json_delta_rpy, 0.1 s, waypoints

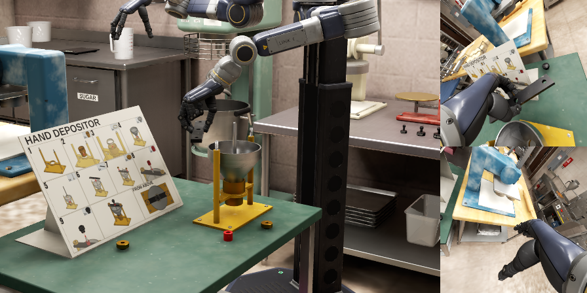R 483 -239 1197, 0 0 -100, 100 0 0, 96, tips 15 -12 123, 21 106 124, 4 106 125, -13 107 122, -28 104 102. L 502 304 1005, 1 0 -100, -87 49 -1, 22, tips 15 -29 124, 23 -66 125, 6 -66 125, -10 -43 56, -22 -42 50. Base. Camera 1233 1873 1419, -44 -86 -26, -89 45 0

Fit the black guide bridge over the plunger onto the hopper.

{"right": {"position": {"x": -0.1, "y": -0.2, "z": 0.3}, "rotation": {"roll": -0.1, "pitch": -0.2, "yaw": 0.1}, "thumb": {"thumb_x": -0.1, "thumb_y": 0.0, "thumb_z": 0.0}}, "left": {"position": {"x": -7.5, "y": 16.0, "z": 11.7}, "rotation": {"roll": -0.3, "pitch": -0.2, "yaw": -5.8}, "grip": 0.08, "thumb": {"thumb_x": 2.6, "thumb_y": -30.0, "thumb_z": -12.1}, "index": {"index_x": -1.9, "index_y": 16.1, "index_z": -5.2}, "middle": {"middle_x": -0.6, "middle_y": 16.1, "middle_z": -6.6}, "ring": {"ring_x": -0.2, "ring_y": 0.5, "ring_z": -0.3}, "little": {"little_x": 0.4, "little_y": 0.0, "little_z": -0.1}}, "base": {"forward": 0.1, "left": -0.1, "turn_left": 0.0}}
